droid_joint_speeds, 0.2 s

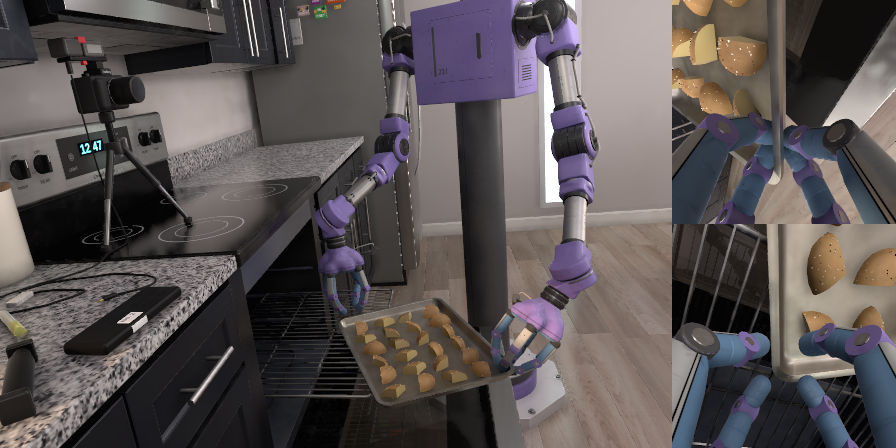R joints 21 -6 53 28 -82 16, 602 -152 64, 8 16 -98, 99 13 11, 45, tips 0 -32 179, 33 0 179, 0 33 179, -33 0 179. L joints 16 15 39 83 -46 -32, 619 336 16, 54 -39 -74, -84 -24 -49, 0, tips 0 9 177, 16 -1 177, 5 -10 179, -10 0 178. Camera 1641 785 712, -71 -65 -27, -64 76 -12

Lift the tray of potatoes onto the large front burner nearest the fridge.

[0.14, 0.01, -0.47, -0.12, 0.42, -0.18, 0.81, 0.000, 0.010, 0.000, -0.013, 0.000, 0.000, 0.000, -0.013, 0.000, 0.013, 0.000, 0.000, 0.00, 0.00, 0.00, 0.00, 0.00, 0.00, 1.00, 0.000, 0.000, 0.000, 0.000, 0.000, 0.000, 0.000, 0.000, 0.000, 0.000, 0.000, 0.000]
